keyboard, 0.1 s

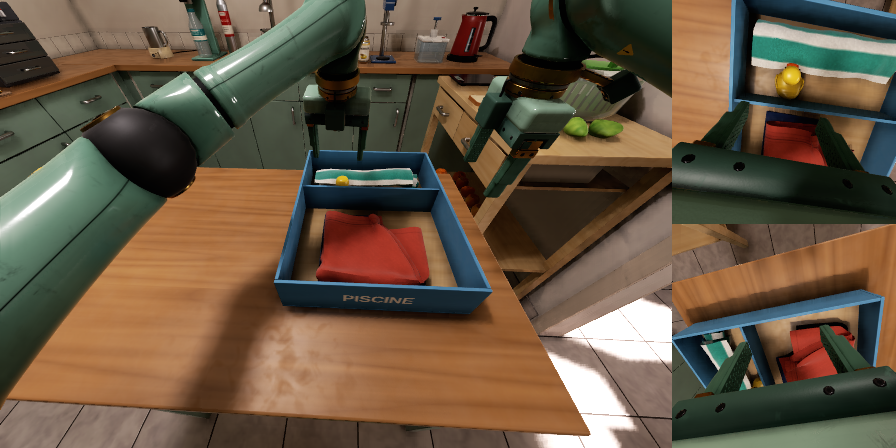R 242 204 320, 0 100 7, -4 7 -100, 83. L 4 232 437, 2 98 17, 99 1 -12, 81. Base. Head 3 46. Camera 394, 0 72 70, 100 0 0

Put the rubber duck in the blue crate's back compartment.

R> d2 r2 s5 L> a6 r8 s11 e1 z3
